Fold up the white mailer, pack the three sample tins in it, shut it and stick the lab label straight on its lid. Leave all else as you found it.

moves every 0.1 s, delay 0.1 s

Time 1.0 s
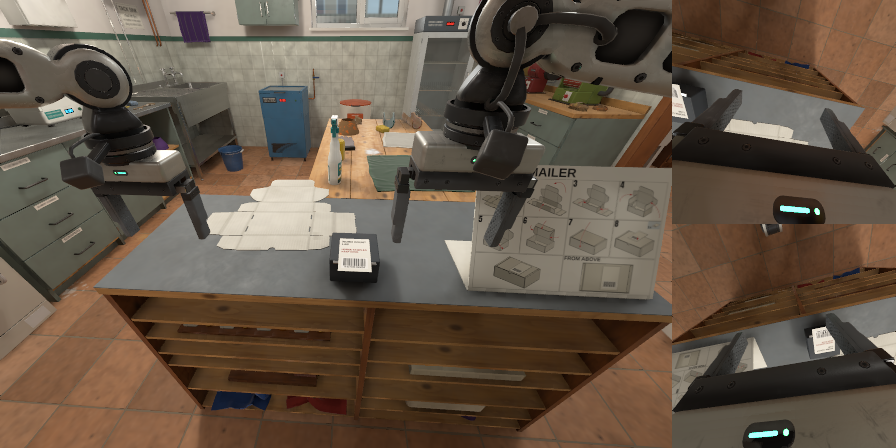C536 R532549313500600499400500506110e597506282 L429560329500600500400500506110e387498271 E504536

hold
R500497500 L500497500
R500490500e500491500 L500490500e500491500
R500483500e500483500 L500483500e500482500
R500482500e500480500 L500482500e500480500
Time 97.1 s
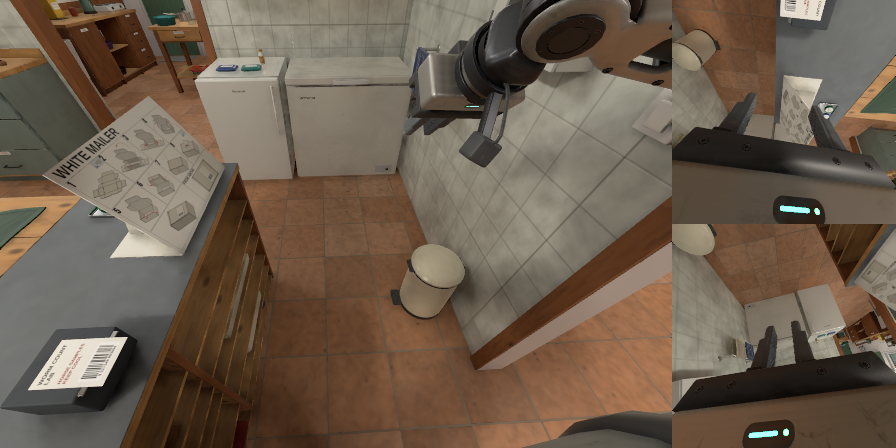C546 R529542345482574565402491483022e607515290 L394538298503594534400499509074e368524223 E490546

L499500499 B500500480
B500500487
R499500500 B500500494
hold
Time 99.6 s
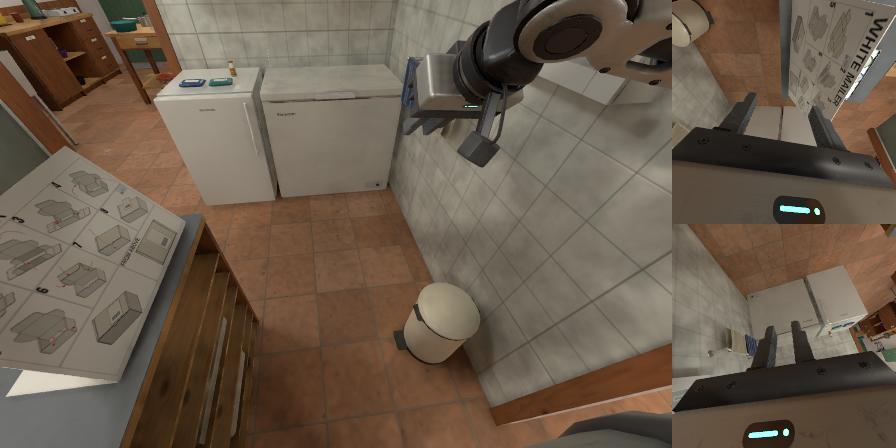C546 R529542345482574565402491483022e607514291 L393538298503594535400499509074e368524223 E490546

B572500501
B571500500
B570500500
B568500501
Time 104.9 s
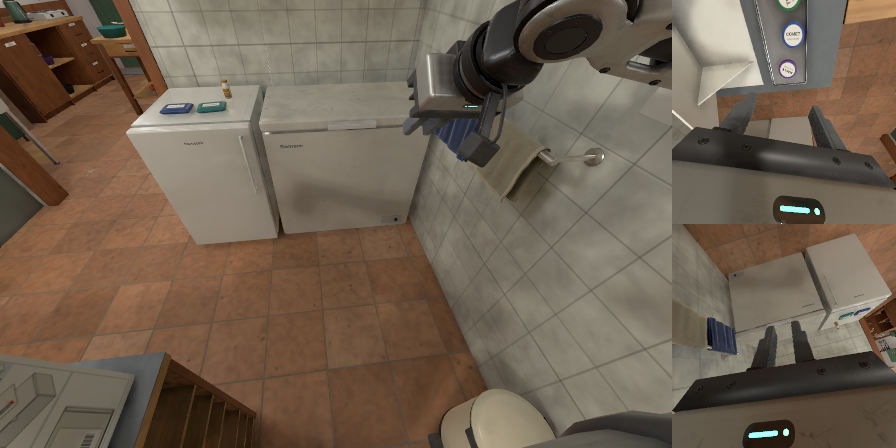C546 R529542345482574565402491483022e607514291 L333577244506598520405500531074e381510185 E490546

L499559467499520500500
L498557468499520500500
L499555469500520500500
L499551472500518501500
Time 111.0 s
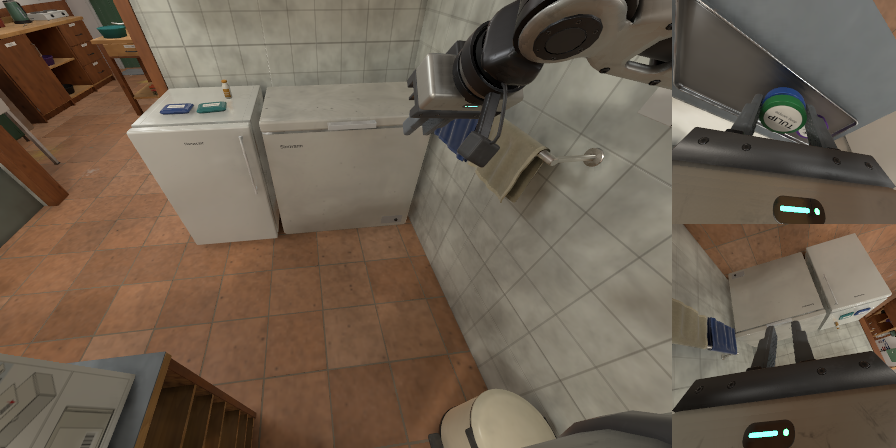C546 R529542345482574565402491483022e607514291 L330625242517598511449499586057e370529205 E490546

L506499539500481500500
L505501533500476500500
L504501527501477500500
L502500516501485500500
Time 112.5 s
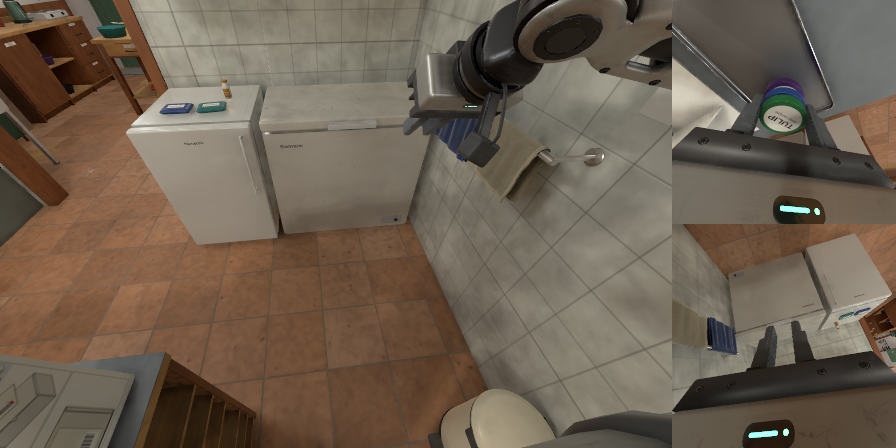C546 R529542345482574565402491483022e607514291 L333625260512598517421499561057e369530210 E490546

L500505500
L500505499499500500512
L500503499
hold
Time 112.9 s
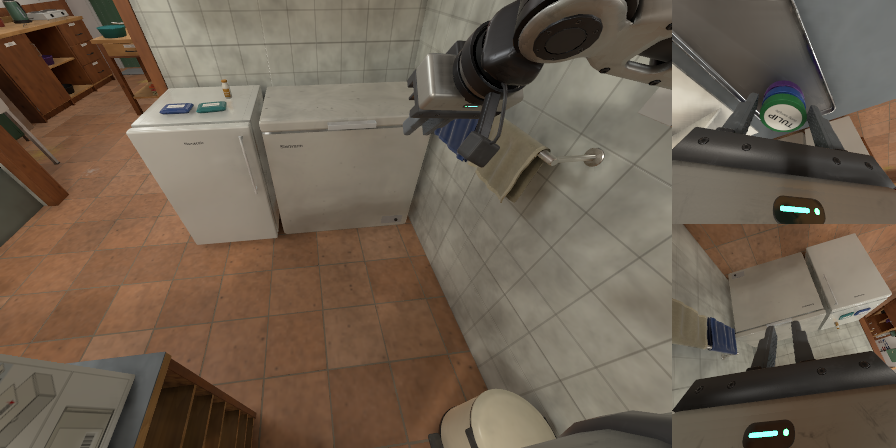C546 R529542345482574565402491483022e607514291 L333627260512598516421500561069e369530211 E490546

hold
L500501500
L500507500
L500512500500500500489
L500509500
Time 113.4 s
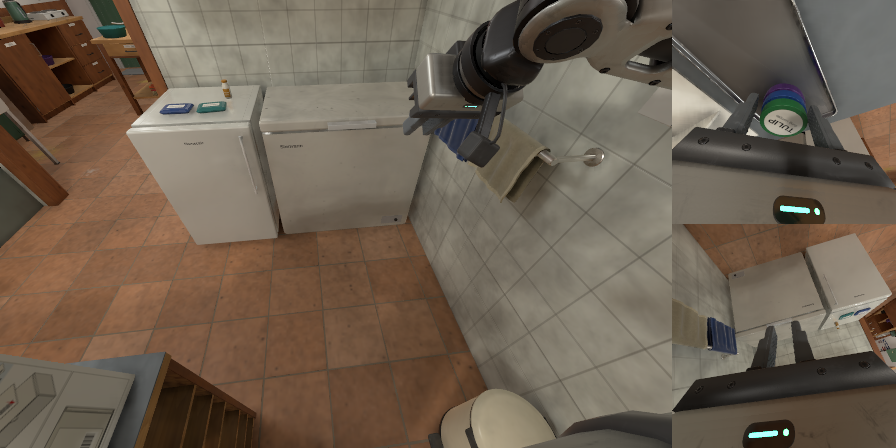C546 R529542345482574565402491483022e607514291 L333629260512598516421500561067e369531212 E490546

hold
L500501500500500500497
hold
L500501500500500500490
hold
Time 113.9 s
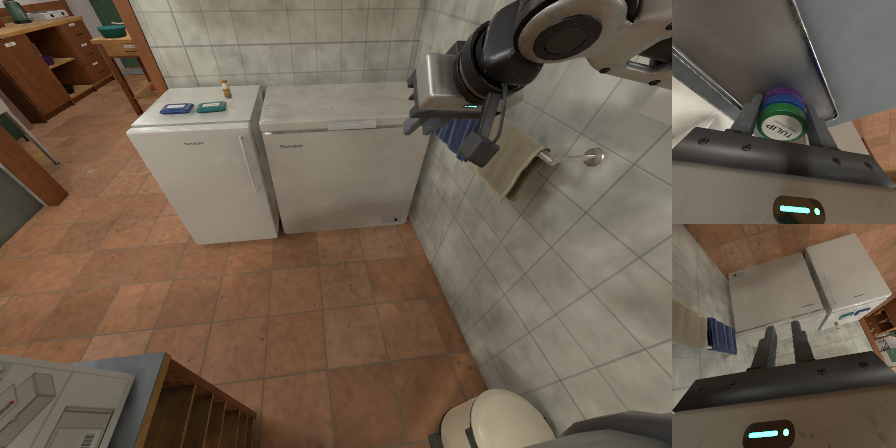C546 R529542345482574565402491483022e607514291 L333630260512598516421500561057e368531214 E490546

hold
L500499500
L500491500
L500480500
L500470500500499500500
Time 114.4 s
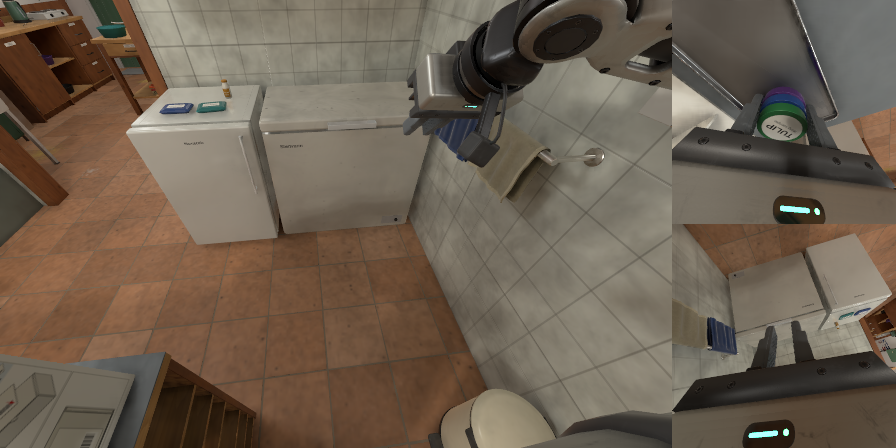C546 R529542345482574565402491483022e607514291 L333629260512598516421500561057e369531213 E490546

L500464500500498500500
L500458500500495500500
L500451501500491499500
L501445500500488499500
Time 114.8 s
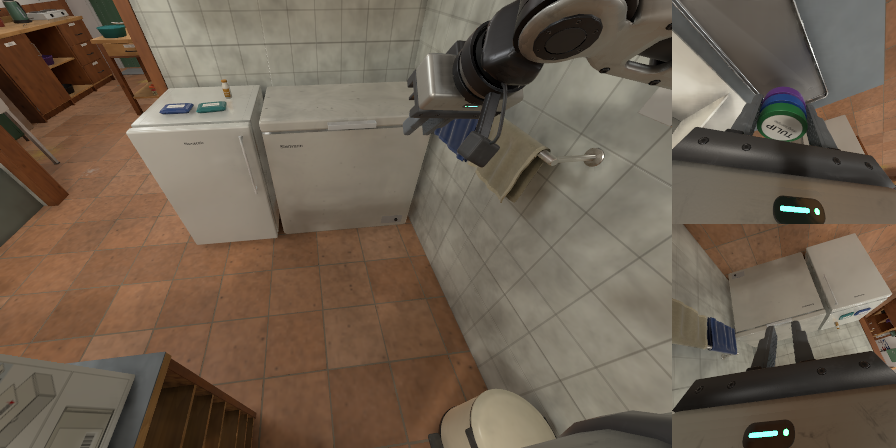C546 R529542345482574565402491483022e607514291 L333614260511598517418499558057e371528203 E490546

L501442500501486500500
L501439500501484500500
L500438500500482500500e505499488
L500440500500481499500
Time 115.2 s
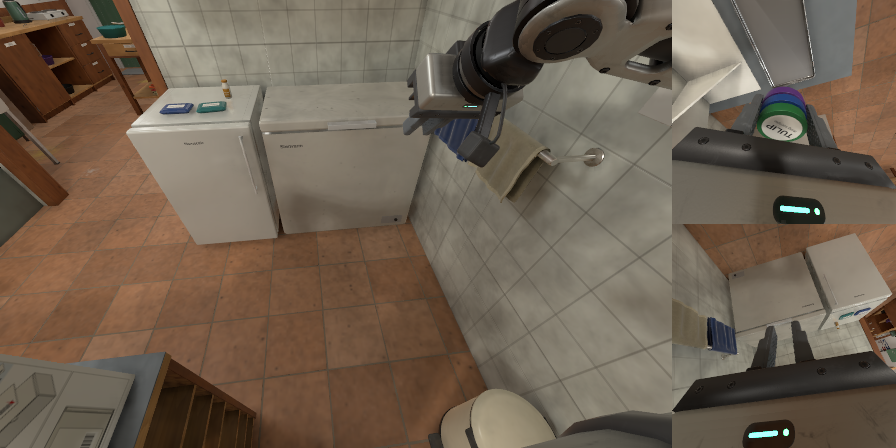C546 R529542345482574565402491483022e607514291 L333588260507598520408499539057e374525194 E490546

L500442501500482499500
L501446500500483500500
L501451501500484500500
L500459501500486500500
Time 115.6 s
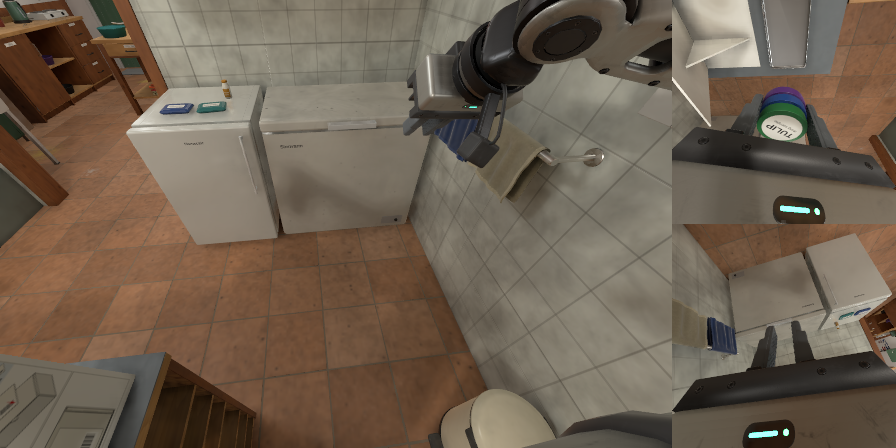C546 R529542345482574565402491483022e607515291 L333562259502598521401499512057e375524192 E490546

L500468501500489500500
L500482500500494500500
hold
hold
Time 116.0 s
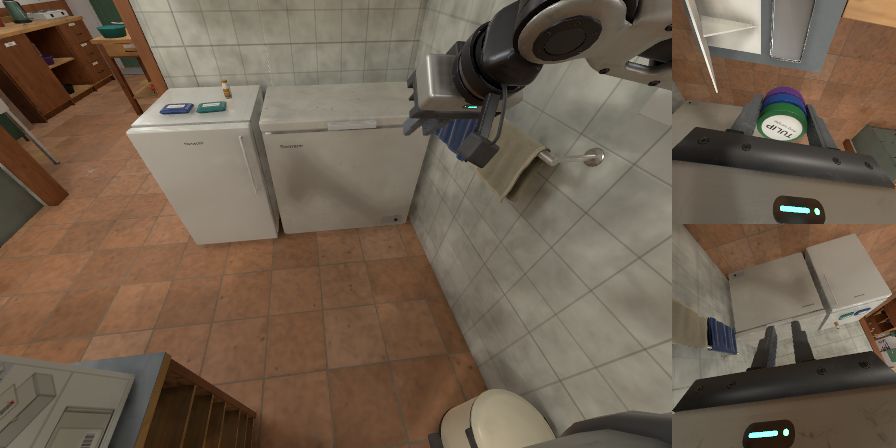C546 R529542345482574565402491483022e607515291 L333548260498598521400499496057e373524195 E490546

hold
hold
hold
L502499502
L509498512501500500500
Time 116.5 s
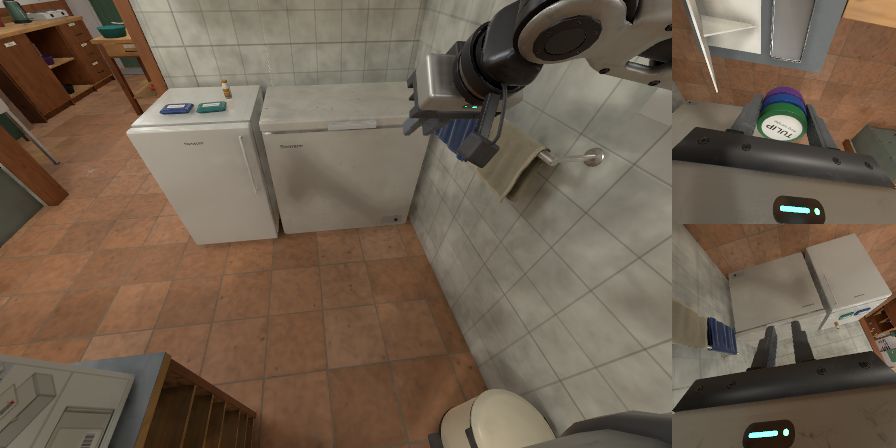C546 R529542345482574565402491483022e607515291 L333548260498598521400499496057e373524196 E490546

L522495530502502499500e495505513
L538492546504503499500e492506521
L555489556505504499500e491504527
L569486557505504499500e492502532
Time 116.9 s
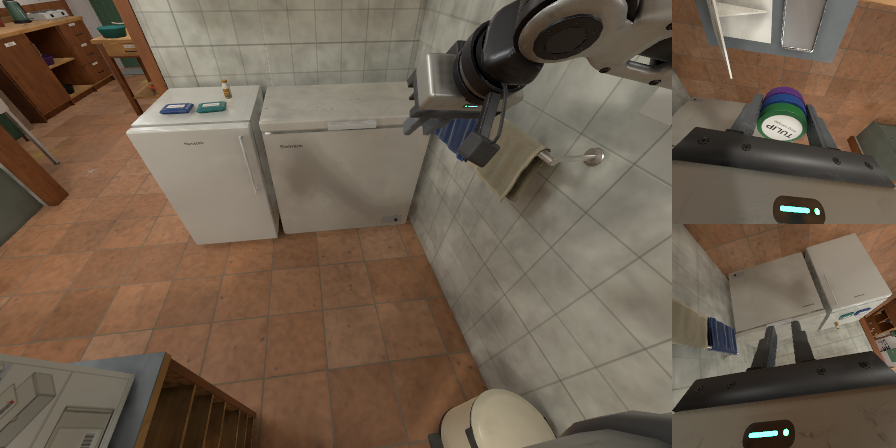C546 R529542345482574565402491483022e607514291 L343546272500597524400500498057e371525201 E490546

L577485551505504499500
L579486541505505499500
L573488528505505499500
L560491516504504499500
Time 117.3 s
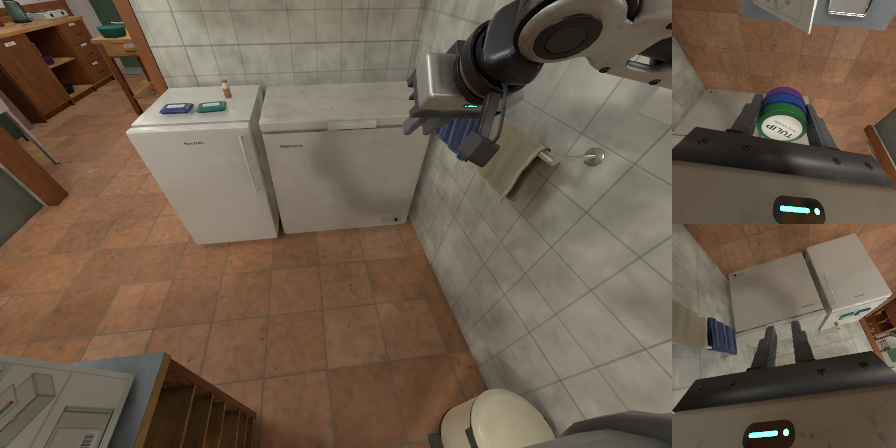C546 R529542345482574565402491483022e607514291 L379540295502595531400500506057e368525219 E490546

L541495508e501497517
L522497504501501500500e500496508
hold
L501500500
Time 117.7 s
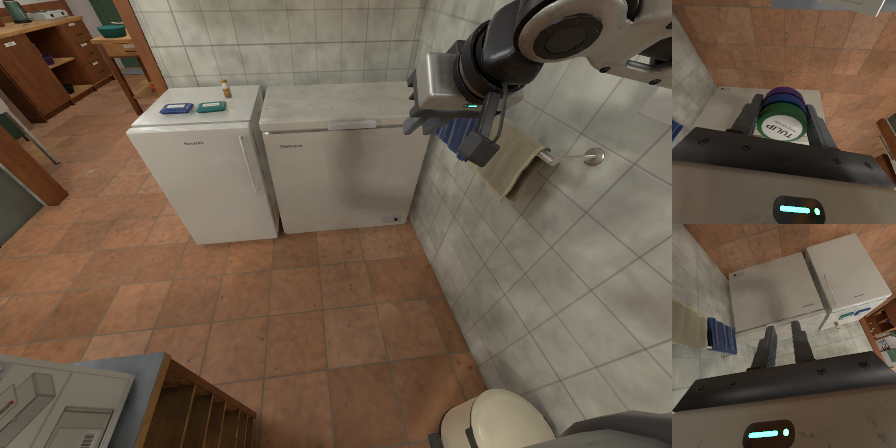C546 R529542345482574565402491483022e607514291 L394538299503594534400500509057e368524224 E490546

hold
hold
hold
B498500499
B497500499
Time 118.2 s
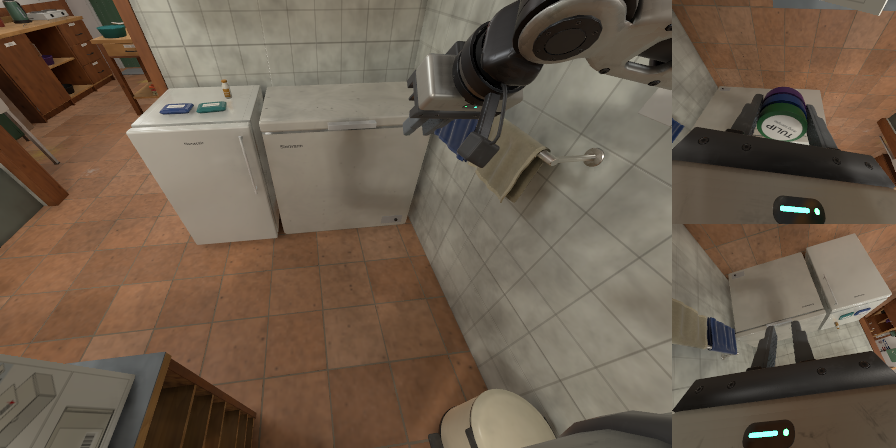C546 R529542345482574565402491483022e607515291 L394538299503594534400500509057e368524224 E490546

B496500498
B495500498
B493500497
B492500496
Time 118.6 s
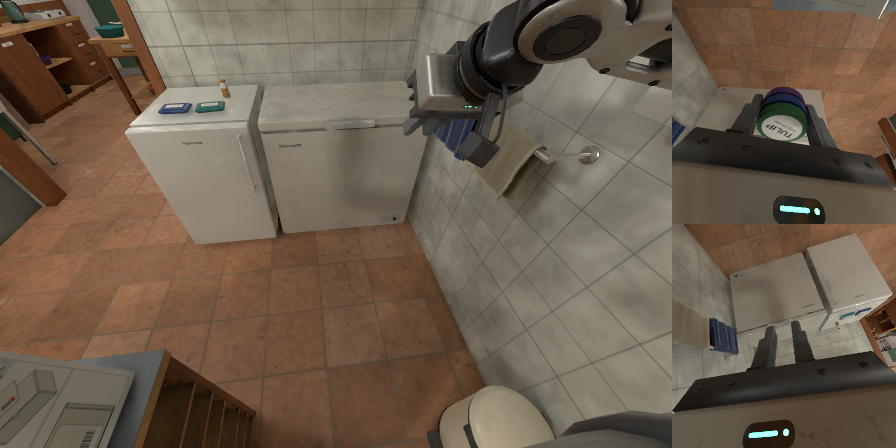C546 R529542345482574565402491483022e607514291 L394538299503594534400500509057e368524224 E490546

B491500496
B491500496
B490500495
B490500495
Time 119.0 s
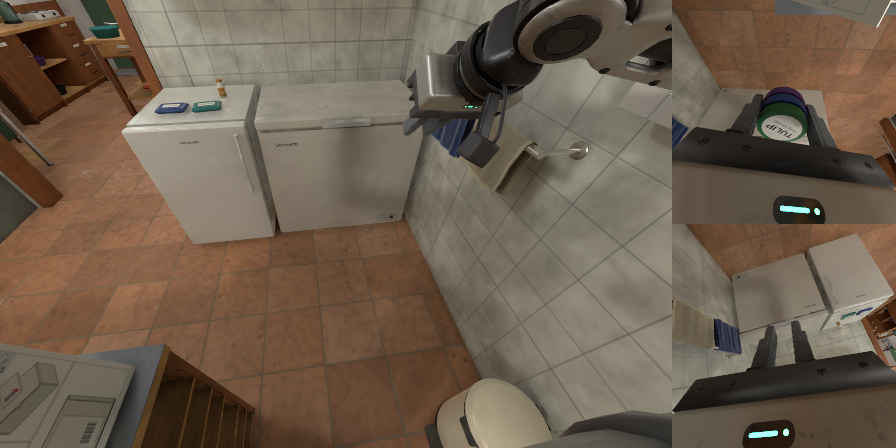C546 R529542345482574565402491483022e607515291 L394538299503594534400500509057e368524224 E490546

B490500495
B490500495
B490500496
B491500496
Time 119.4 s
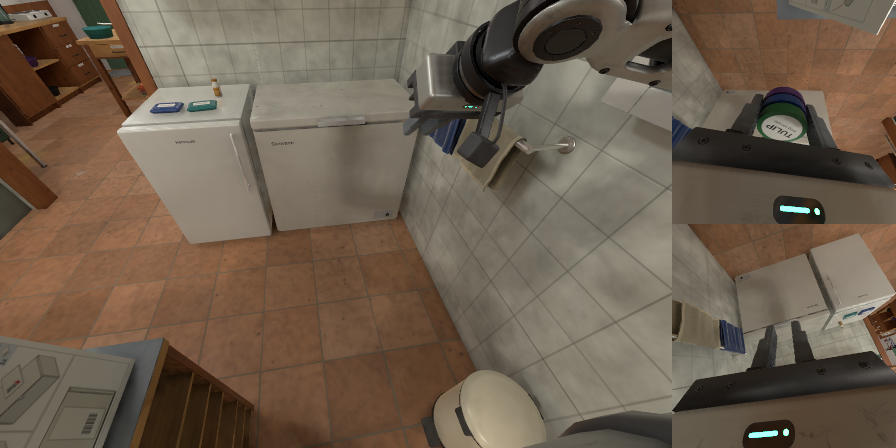C546 R529542345482574565402491483022e607515291 L394538299503594534400500509057e368524224 E490546

B493500496
B494500497
B495500498
B496500498
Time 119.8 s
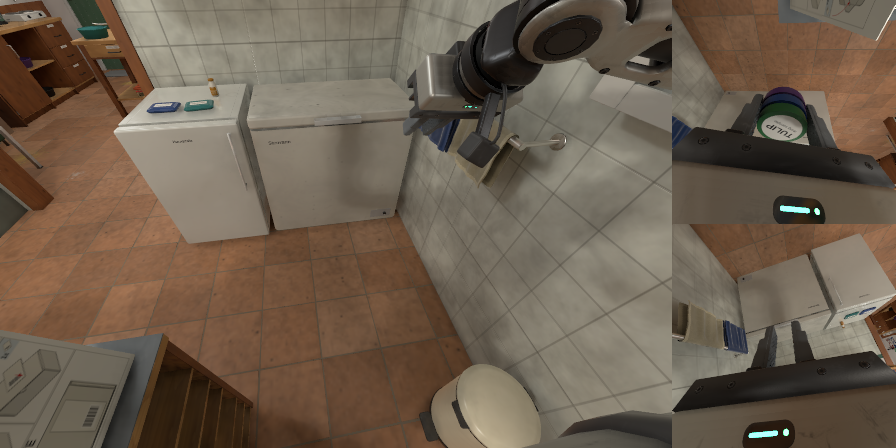C546 R529542345482574565402491483022e607515291 L394538299503594534400500509057e368524224 E490546

B497500498
hold
B498500499
B496500498
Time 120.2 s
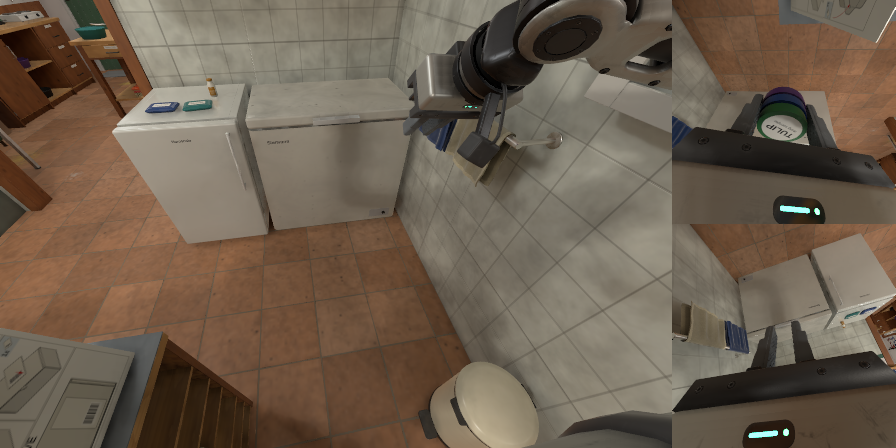C546 R529542345482574565402491483022e607515291 L394538299503594534400500509057e368524224 E490546

B494500497
B493500497
B495500498
B497500500
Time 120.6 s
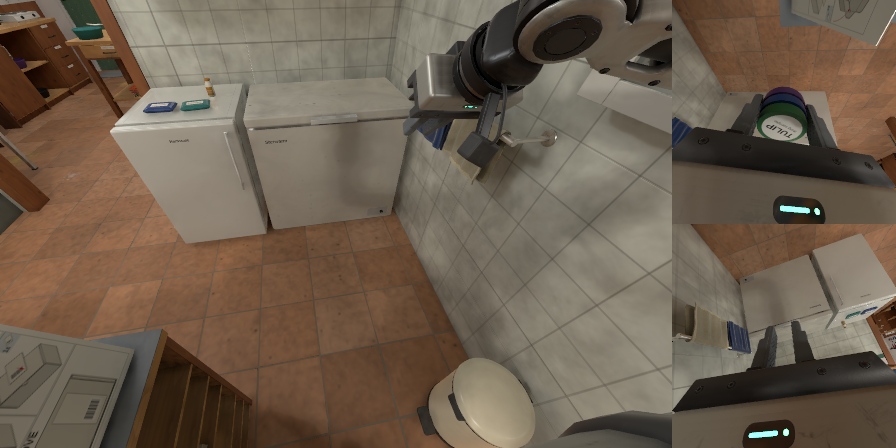C546 R529542345482574565402491483022e607515291 L394538299503594534400500509057e368524224 E490546

B494500500
B486500500
B478500500
L500498497501500500500 B470500500
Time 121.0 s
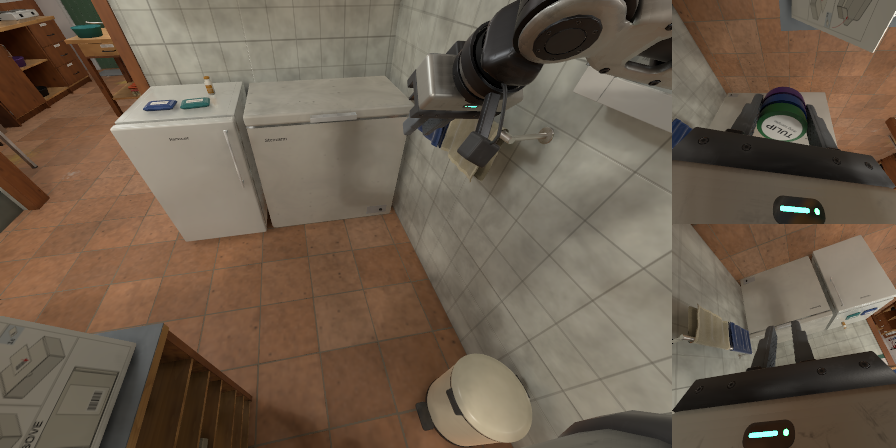C546 R529542345482574565402491483022e607514291 L394538299503594533400500509057e368524225 E490546

L500499499 B463500500
B457500500
B451500500
B445500500
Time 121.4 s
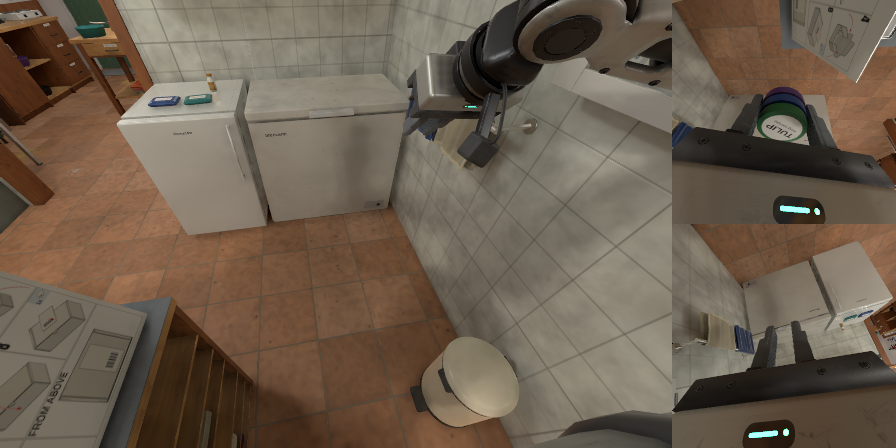C546 R529542345482574565402491483022e607514293 L394538299503594534400500509057e367524226 E490546

B440500500
B437500500
B434500500
B432500500
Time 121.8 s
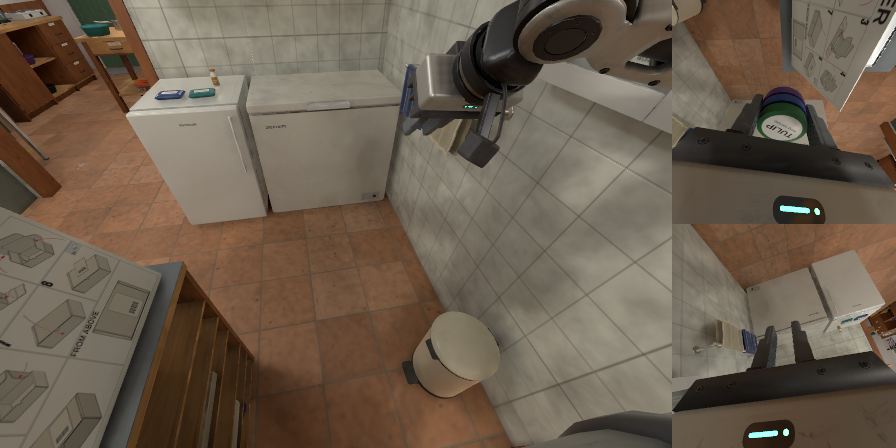C546 R529542345482574565402491483022e607515294 L394538299503594534400500509057e367524227 E490546

B431500500
B430500500
B430500500
B432500500
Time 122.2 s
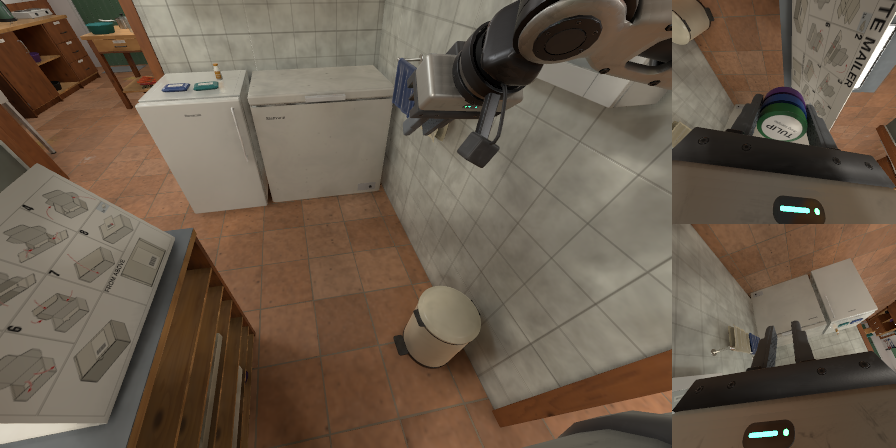C546 R529542345482574565402491483022e606515294 L394538299503594534400500509057e367524228 E490546

B434500500
B437500500
B441500500
B446500500
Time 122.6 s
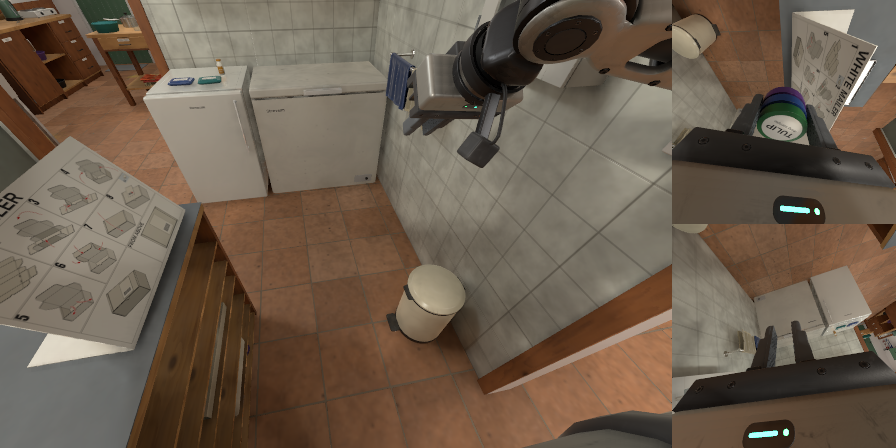C546 R529542345482574565402491483022e607515294 L394538299503594534400500509057e367524227 E490546

B451500500
B457500500
B463500500
B470500500
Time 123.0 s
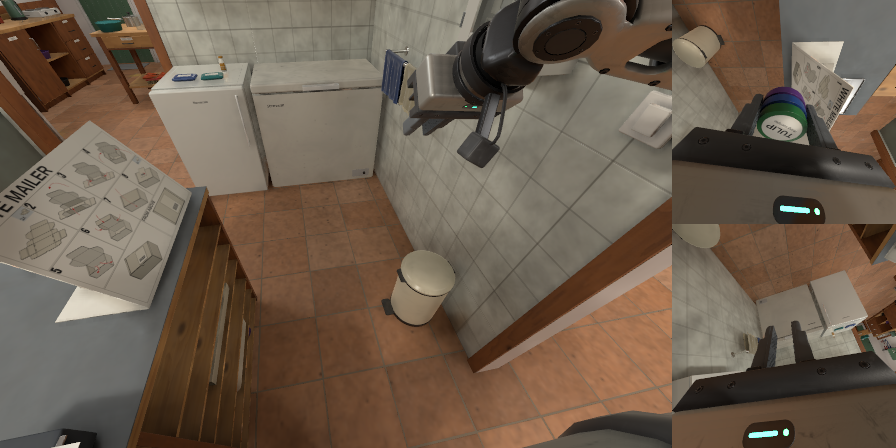C546 R529542345482573565402491483022e607515293 L394538299503594534400500509057e367524226 E490546

B478500500
B486500500
B493500500
B498500502
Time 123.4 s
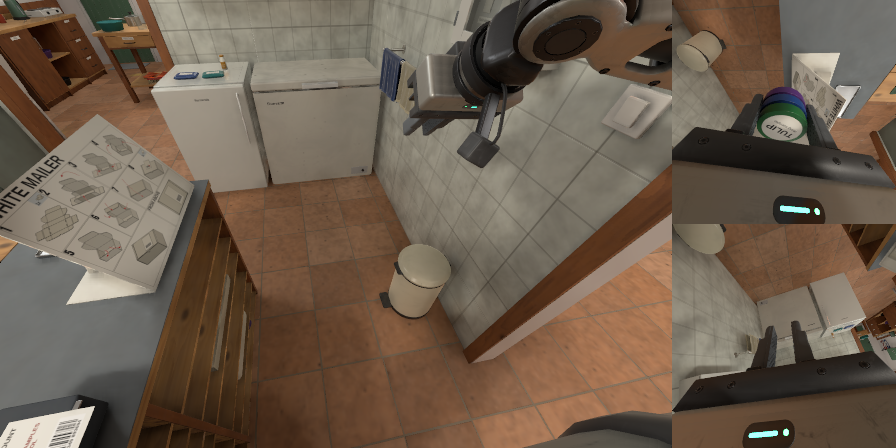C546 R529542345482573565402491483022e607515291 L394538299503594534400500509057e368524224 E490546

B499500507
B498500514
B496500521
B495500528
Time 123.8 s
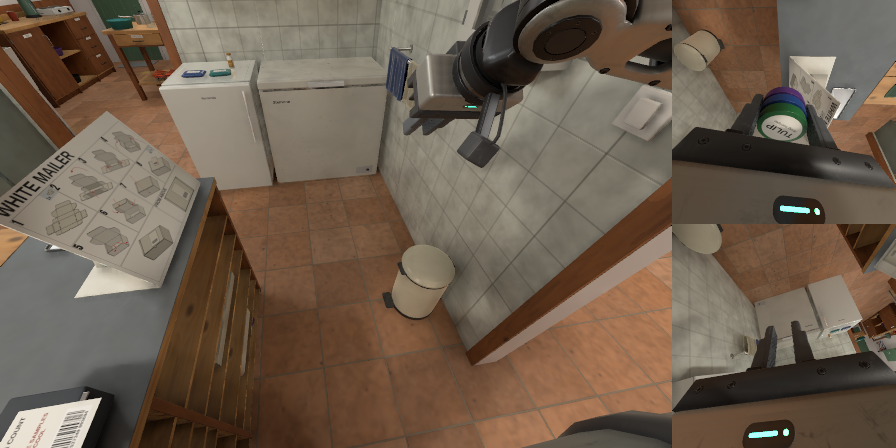C546 R529542345482574565402491483022e608514290 L394538299503594534400500509057e368524225 E490546

R499500500 L499500499 B494500535
B494500541
B493500546
B492500551
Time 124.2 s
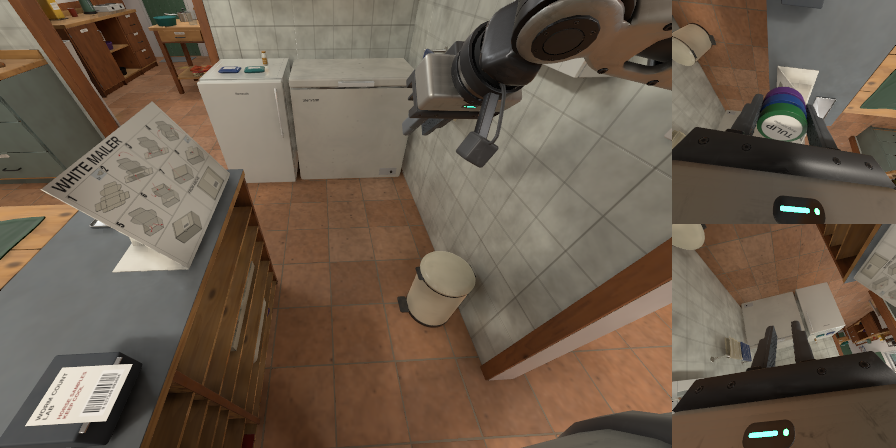C546 R528542345482574565402491483022e608514289 L394538299503594534400500509057e368524226 E490546

L500499499 B491500557
B490499562
B490499566
B489499570
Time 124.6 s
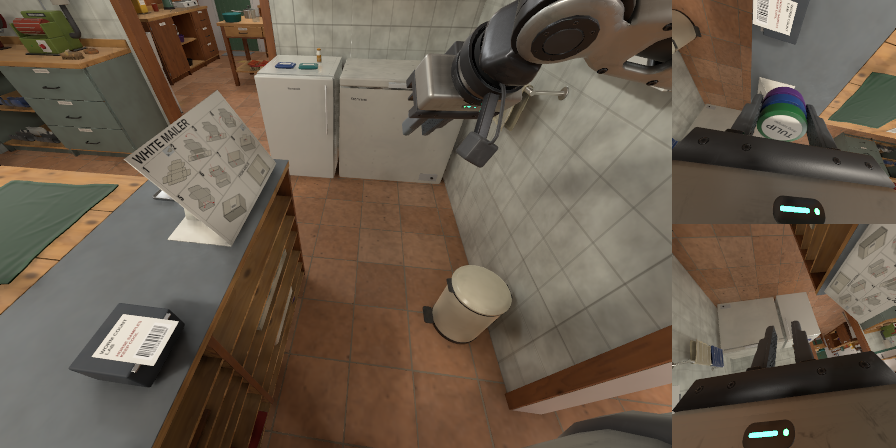C546 R528542345482574565402491483022e609514289 L394538298503594534400500509057e368524227 E490546

R499500500 B488499574
L500500499 B488499577
B488499579
B488499580
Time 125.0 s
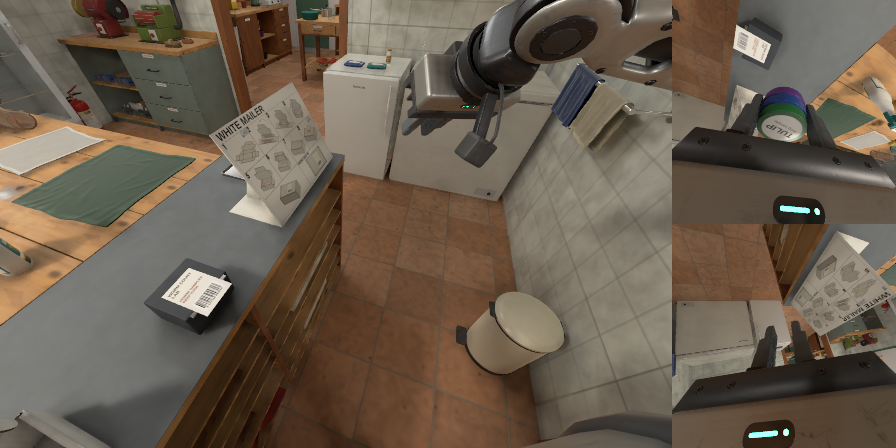C546 R528542345482574565402491483022e609514289 L394538298503594534400500509057e368524228 E490546

B487499582
B487499583
B487499583
B488499582
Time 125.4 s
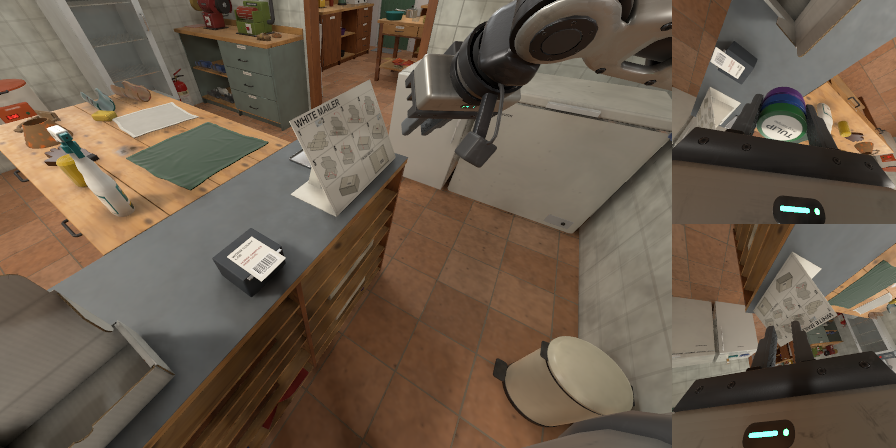C546 R528542345482574565402491483022e609514288 L394538298503594534400500509057e368524228 E490546

B488499582
B487499580
B487499578
B488499576
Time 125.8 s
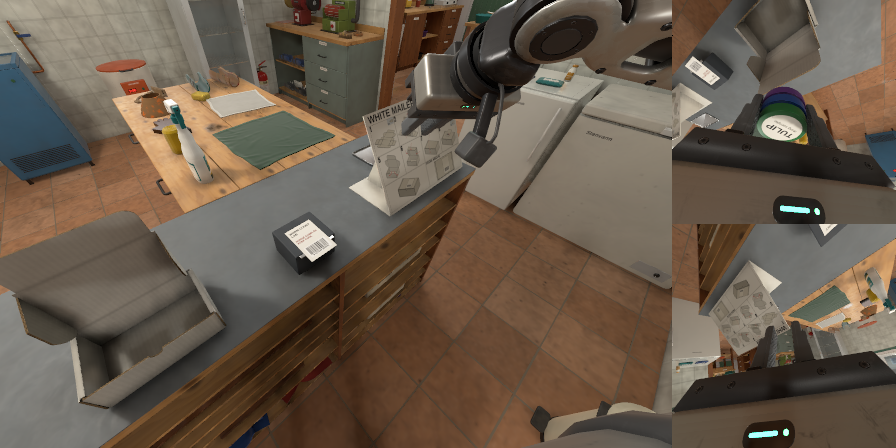C546 R528542345482574565402491483022e607514291 L394538298503594534400500509057e368524223 E490546

B489500573
B490500569
B490499564
B491499560
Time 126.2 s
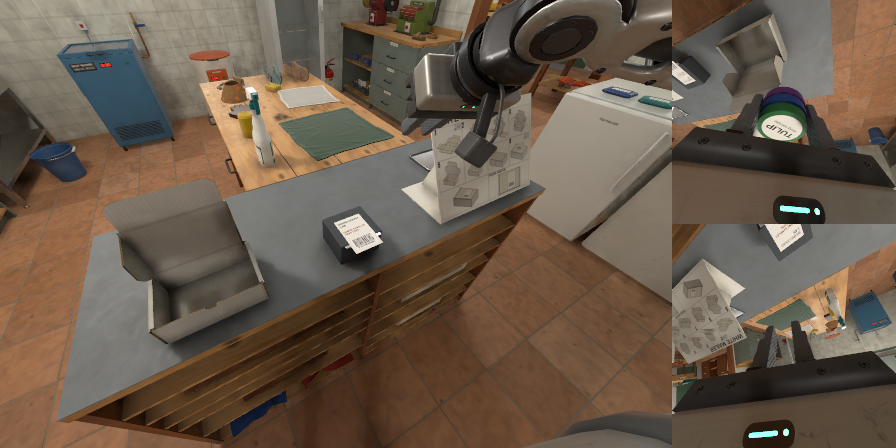C546 R528542345482574565402491483022e607514291 L394538298503594534400500509057e368524223 E490546

B492500555
R501500500 B492500550
B493500544
L501499500 B494500538
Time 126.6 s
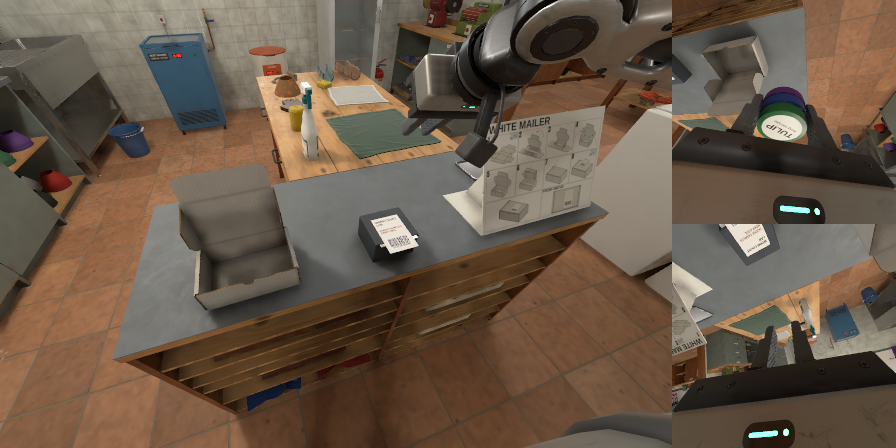C546 R528542345482574565402491483022e607514291 L394538298503594534400500509057e368524223 E490546

B495500532
B496499526
L500500501 B497499519
R501500500 B498500512
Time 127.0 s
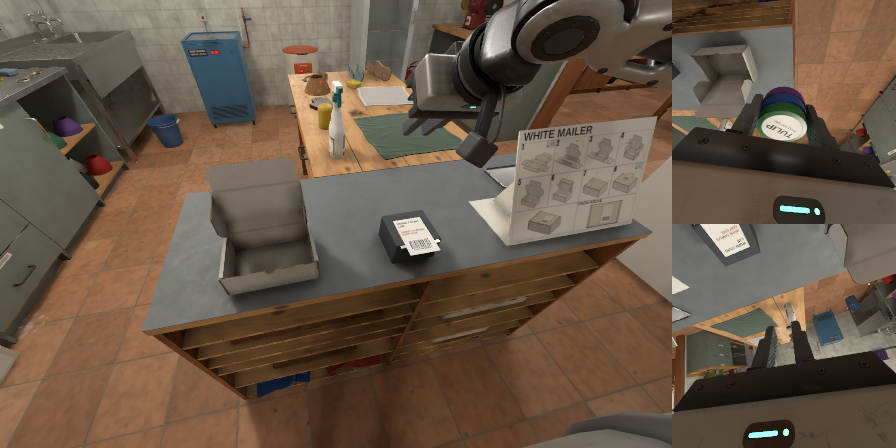C546 R528542345482574565402491483022e608514290 L394538298503594534400500509057e368524225 E490546

R501500500 L501500501
hold
hold
R501500500
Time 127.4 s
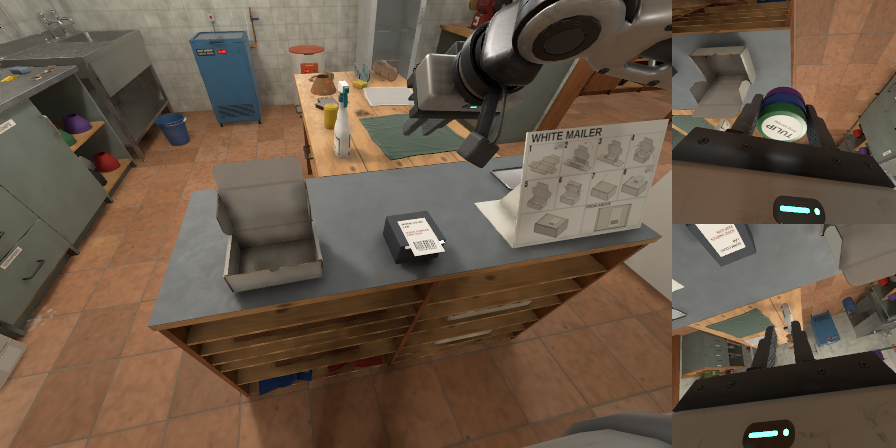C546 R528542345482574565402491483022e607515291 L394538299503594534400500509057e368524224 E490546

hold
hold
R493509505505497501497 L514509507
R485519512510495502494 L529519515500501500500
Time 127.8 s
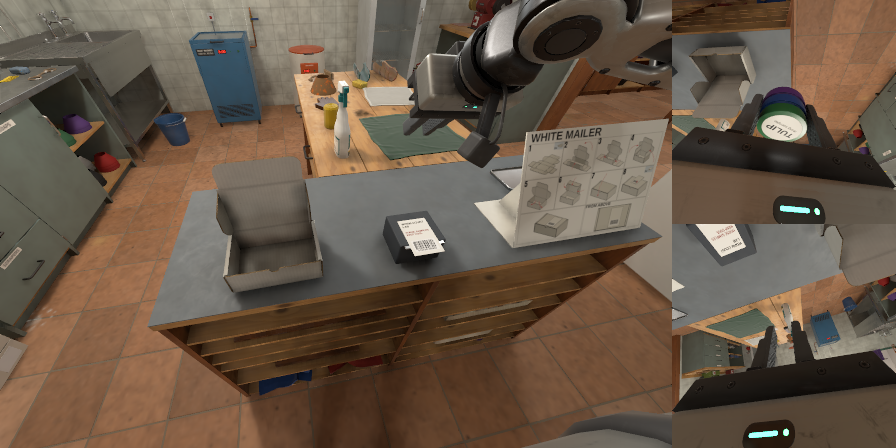C546 R527543346480571567402491481019e607516291 L396539300503594534400500509057e368524225 E490546

R480527517513494502500 L537526521
R476531518516492503500 L540530523500501500500
R474533519518491503500 L543533524500502500500
R473534519519490503496 L545535526500502499500
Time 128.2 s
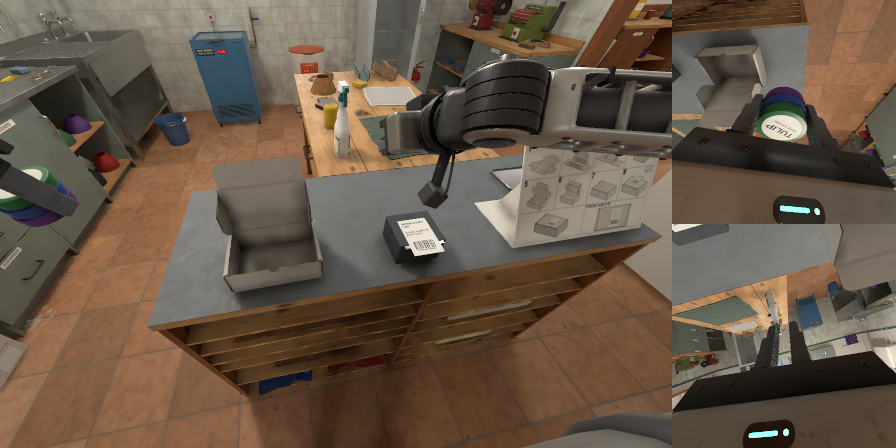C546 R519554352471556577405493470016e606522294 L411551308503594534401499510057e369526235 E490546

R474533518518490504500 L545537528
R476530516516491503500e488528509 L544539528501501500500e516510541
R481524513513493502500e488523507 L542540528501502500500e519513541
R485518509510495502500e491520505 L538539527e523517538
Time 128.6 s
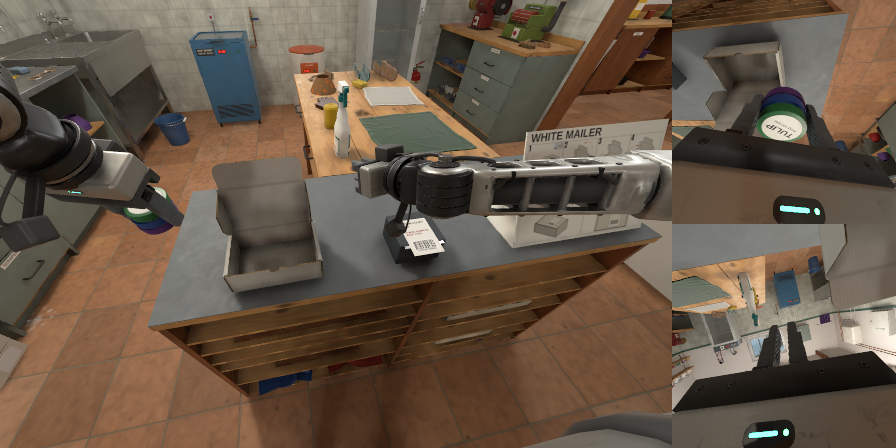C546 R507569361457532584411499455012e600537299 L433570322504594534401499513057e376532258 E490546

R492510505 L534539526e522518533
R498503501502499501503 L530538526
L524538524499500500500
R501499500500500500495 L520540523497500500500
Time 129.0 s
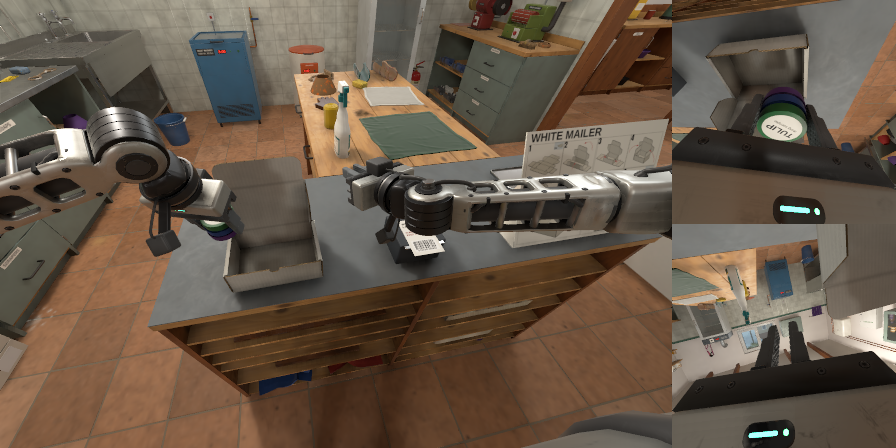C546 R505572362455527585412500453015e598540300 L446585332504594533401500514057e384538269 E490546

L516542523495500500500
L514541523493500501500
R500500500 L510535519493500501500
L507527514494500501500
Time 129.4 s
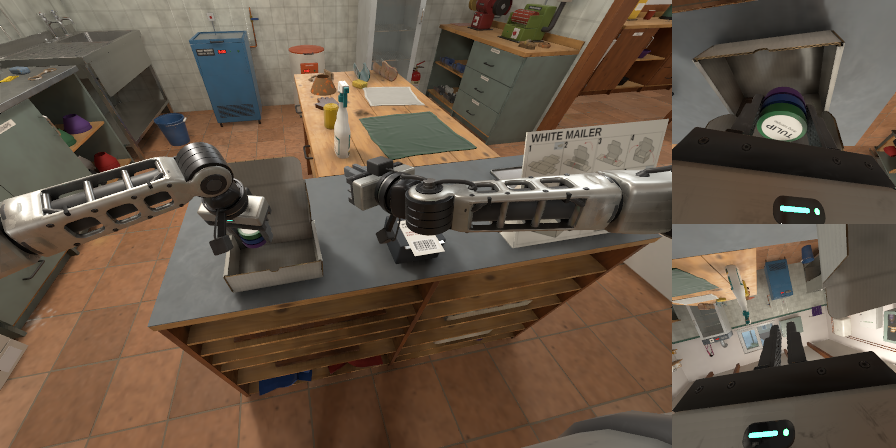C546 R505572362455528585412500453010e598540299 L453603342504597525401500514057e396546279 E490546

L502515507
L500504503
L499499501500500500500
hold
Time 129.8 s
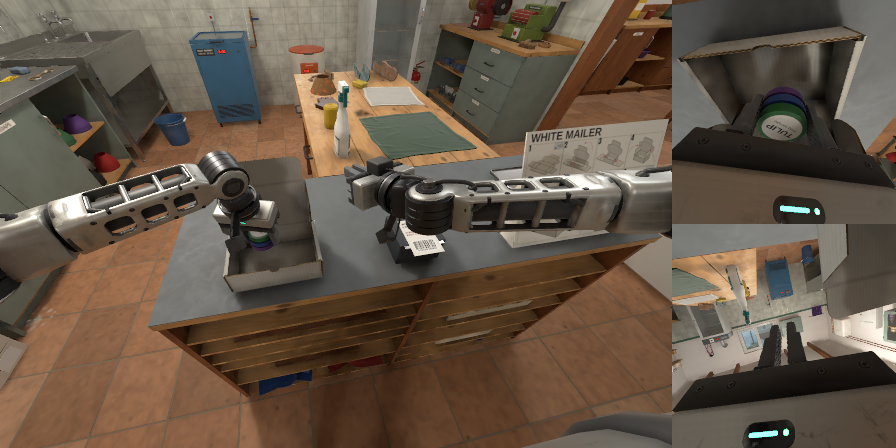C546 R505572362455528585412500453010e598540300 L454609344503598521401500514057e402549282 E490546

hold
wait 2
R500499500 L500499501
hold
hold
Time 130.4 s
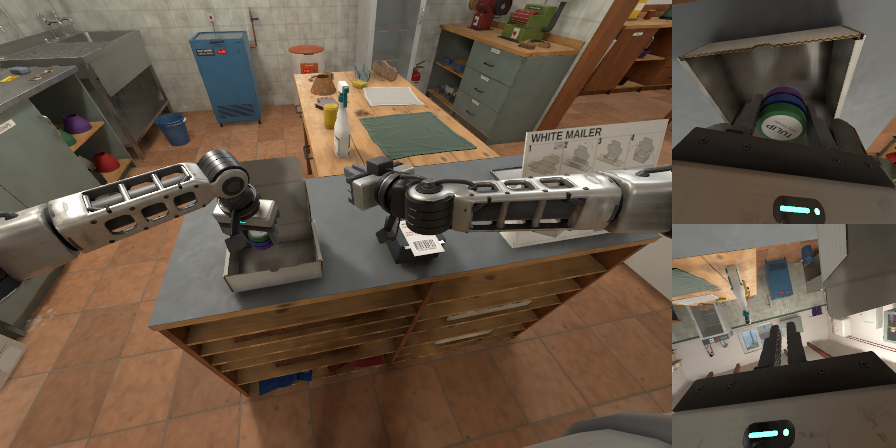C546 R505572362455528585412500453010e598540299 L454609345503598521401500514057e402549282 E490546

hold
L500517502
L500535504500501500500e507512500
L499542503
L499537501
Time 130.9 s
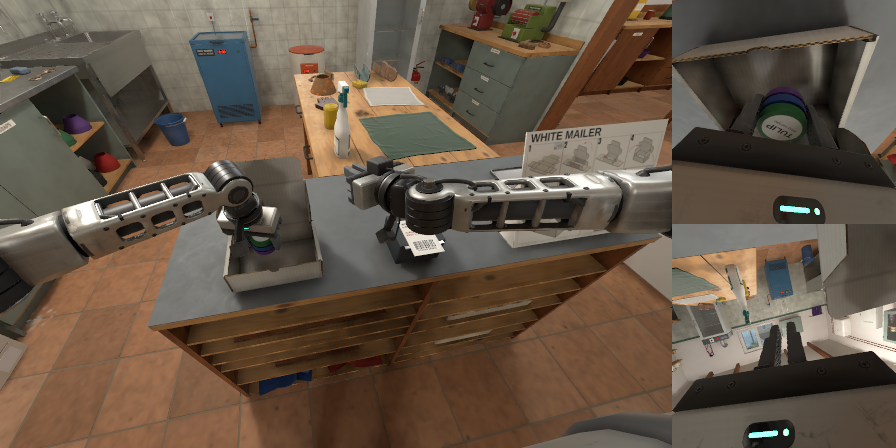C546 R505572362455528585412500453010e598540300 L454616345503598520401500514057e404552282 E490546

L500528499
L500518500
L500511500
L500508500500500500515
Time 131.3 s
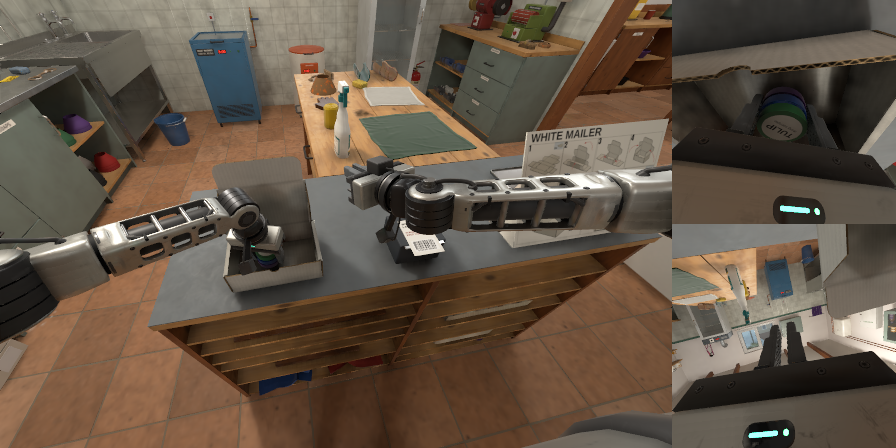C546 R505572362455528585412500453010e598540299 L454629346503598521401500515057e407558282 E490546

hold
hold
L500500500
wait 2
L500490500
